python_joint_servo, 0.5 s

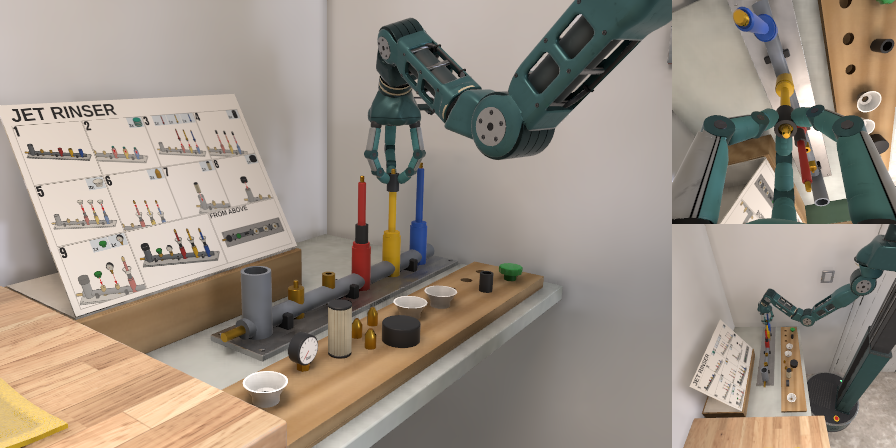R joints -5 36 87 -20 -89 -154, 606 11 180, -1 0 -100, -89 45 1, 16, tips 0 -15 152, 15 9 152, -15 9 151. Torso joints 739. Base. Camera -339 673 382, 84 -48 -25, -50 -87 0
arm.servo_j([-0.091, 0.630, 1.524, -0.348, -1.545, -2.687])
arm.gripper.move(0.016)
arm.move_thumb(0.000, -0.015, 0.152)
arm.move_index(0.015, 0.009, 0.152)
arm.move_middle(-0.015, 0.009, 0.151)
torso.move(0.739)
base.move(0.000, 0.000, 0.000)

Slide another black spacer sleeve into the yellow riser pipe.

arm.servo_j([-0.091, 0.555, 1.393, -0.357, -1.350, -2.615])
arm.gripper.move(0.002)
arm.move_thumb(0.000, -0.005, 0.147)
arm.move_index(0.000, 0.002, 0.144)
arm.move_middle(0.000, 0.004, 0.143)
